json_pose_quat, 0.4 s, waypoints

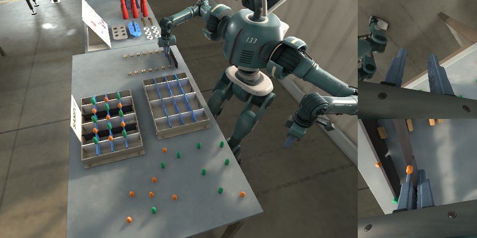R 198 -488 62, 1 0 -100, 92 -39 1, 4. L 275 445 175, 1 0 -100, 96 27 0, 32. Base. Camera 931 558 898, -40 -50 -76, -78 62 0
{"right": {"position": [0.198, -0.488, 0.062], "rotation": [0.004, 0.833, 0.553, 0.001], "gripper": 0.004}, "left": {"position": [0.275, 0.445, 0.175], "rotation": [0.003, 0.603, 0.797, 0.001], "gripper": 0.032}, "base": [0.000, 0.000, 0.000]}

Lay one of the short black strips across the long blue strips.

{"right": {"position": [0.233, -0.436, 0.108], "rotation": [0.004, 0.898, 0.439, -0.005], "gripper": 0.000}}
